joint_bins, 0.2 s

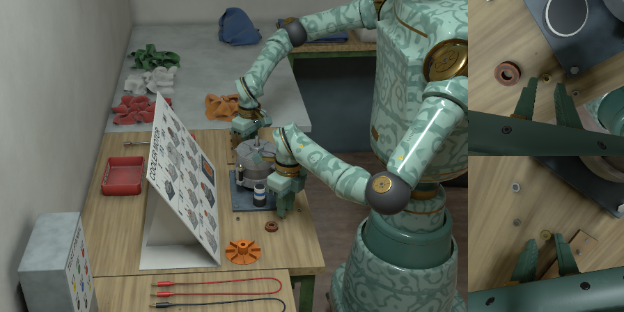R joints 75 27 -92 85 98 -91 -47, 493 -129 30, -1 0 -100, 71 70 0, 25. L joints 49 37 -63 106 90 -114 50, 426 176 32, 1 -1 -100, -72 -70 0, 25. Torso joints 329. Base. Camera 634 1358 946, -5 -84 -53, -100 7 -1

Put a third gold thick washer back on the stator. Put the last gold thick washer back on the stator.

123 126 128 122 123 133 124 58 124 126 128 123 120 134 122 58 128 128 128 128
